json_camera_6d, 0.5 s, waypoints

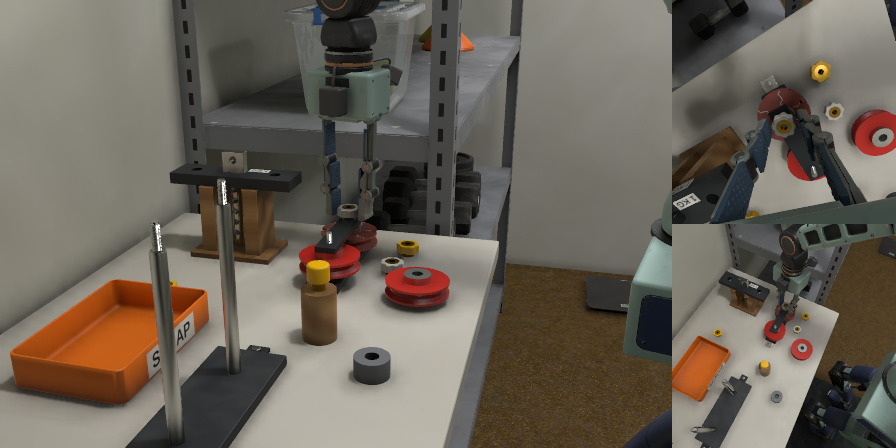R 18 -32 1039, 1 94 34, 86 17 -49, 38. Base. Camera 405, -1 -94 -34
{"arm": {"position": [0.018, -0.032, 1.039], "rotation": [0.517, -0.292, 0.805, 0.856, 0.167, -0.489], "gripper": 0.038}, "base": [0.000, 0.000, 0.000]}

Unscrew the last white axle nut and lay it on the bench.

{"arm": {"position": [0.018, -0.032, 1.039], "rotation": [0.885, -0.163, 0.436, 0.465, 0.296, -0.834], "gripper": 0.020}, "base": [0.000, 0.000, 0.000]}
